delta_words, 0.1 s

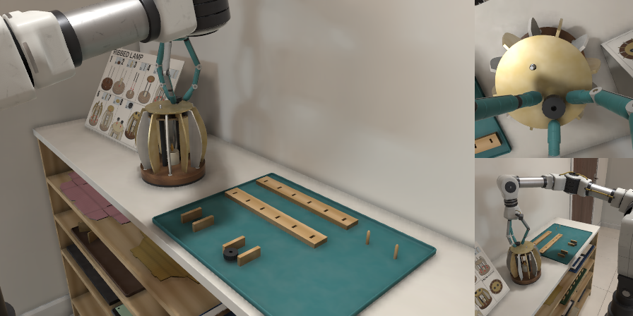R -158 271 1044, 0 100 0, 19 0 98, 33, tips 0 -23 199, 20 12 199, -20 12 200. Base. Camera 478, 0 39 92, 100 1 0

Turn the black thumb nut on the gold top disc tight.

R right 0 cw 3 close 10t500504501i496498501m505497500 B500500500
